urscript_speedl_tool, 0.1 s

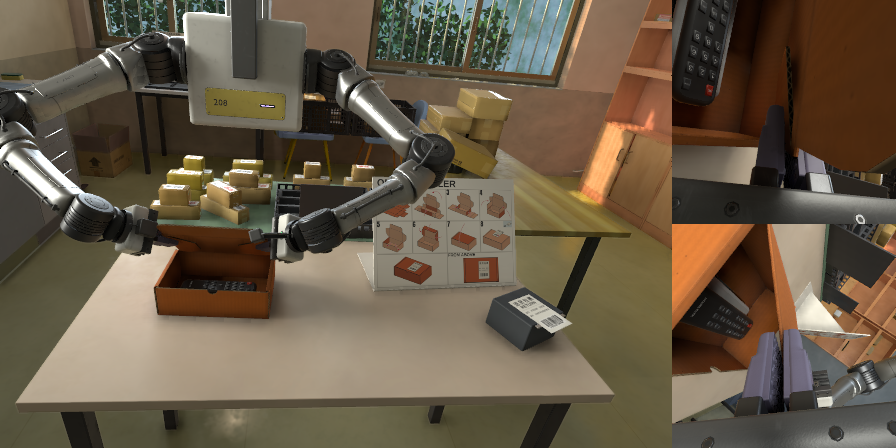R -331 481 800, 66 52 54, -2 -71 70, 5. L -119 481 812, -71 52 47, -5 -71 71, 5. Base. Camera 1436, 4 45 89, 100 -9 0

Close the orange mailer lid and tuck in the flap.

speedl(in_tool([0.010, -0.076, 0.000, -0.46, -0.04, 0.38]), a=5) # right
rq_move(255) # right
speedl(in_tool([-0.010, -0.075, 0.001, -0.47, -0.01, -0.44]), a=5) # left
rq_move(255) # left
set_base([0.000, 0.000, 0.00])
